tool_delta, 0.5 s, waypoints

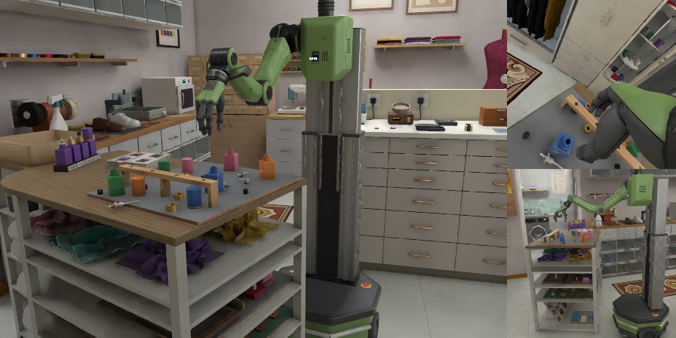R -120 178 1244, -2 100 1, -37 0 -93, 62, tips 15 9 124, 24 85 125, 6 86 125, -10 40 66. Base. Camera 1260, 0 24 97, 100 2 0

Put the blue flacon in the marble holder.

R498503585499501501500t500500500i500500500m500500500r500500500
